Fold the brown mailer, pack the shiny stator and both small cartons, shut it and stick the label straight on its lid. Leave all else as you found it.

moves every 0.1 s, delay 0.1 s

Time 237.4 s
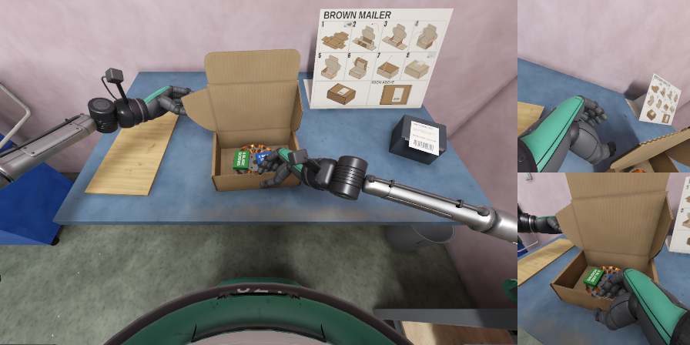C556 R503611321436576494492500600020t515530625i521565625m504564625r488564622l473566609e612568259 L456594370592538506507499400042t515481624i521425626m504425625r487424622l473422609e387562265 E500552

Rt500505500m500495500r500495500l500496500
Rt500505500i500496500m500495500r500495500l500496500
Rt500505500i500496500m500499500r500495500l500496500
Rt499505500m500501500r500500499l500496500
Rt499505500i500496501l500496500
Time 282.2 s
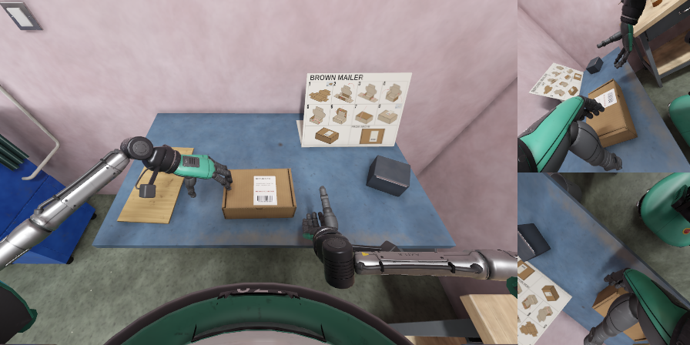C552 R542624320503510599512599490096t515487623i521606624m504606626r487607622l472603603e612568263 L465623331510599503403510477088t515505624i521401626m504401625r487402621l472402606e394580256 E500552

L461491496500495497500
L481496498
hold
L501500501
hold
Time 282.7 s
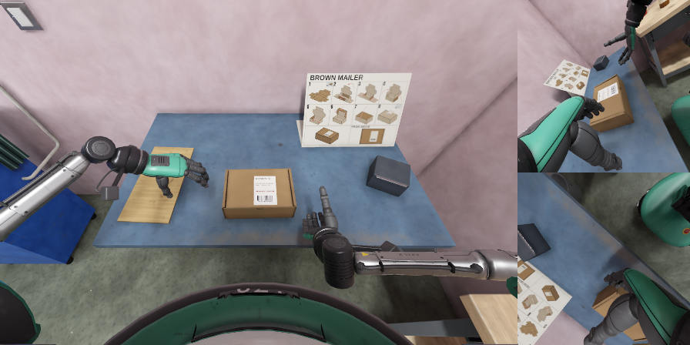C552 R542624320503510599512599490096t515487623i521606624m504606626r487607622l472603603e612568263 L449620330513599505405514471089t515505624i521401626m504401625r487402621l472401605e386574248 E500552

hold
hold
hold
hold
hold
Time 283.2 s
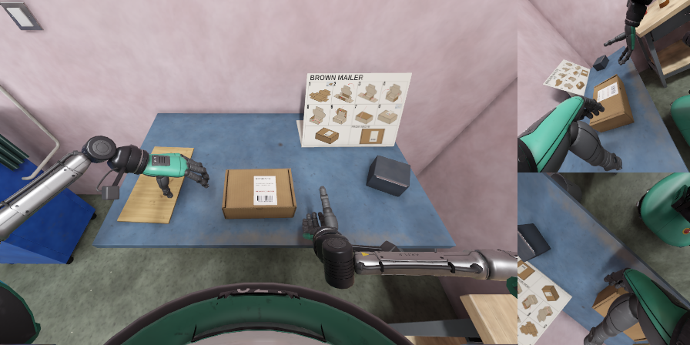C552 R542624320503510599512599490096t515487623i521606624m504606626r487607622l472603603e612568263 L449620330513599505405514471089t515505624i521401626m504401625r487402621l472401605e386574248 E500552

hold
hold
hold
hold
hold
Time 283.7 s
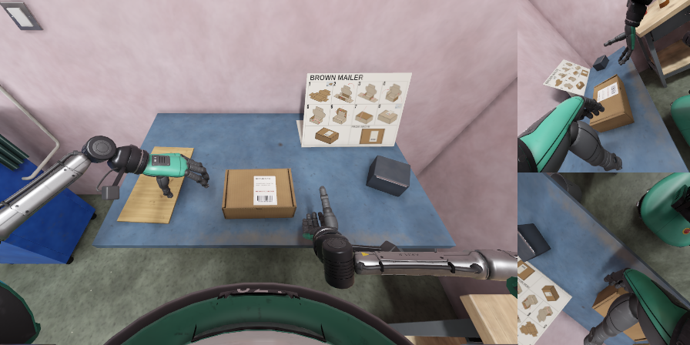C552 R542624320503510599512599490096t515487623i521606624m504606626r487607622l472603603e612568263 L449620330513599505405514471089t515505624i521401626m504401625r487402621l472401605e386574248 E500552

done
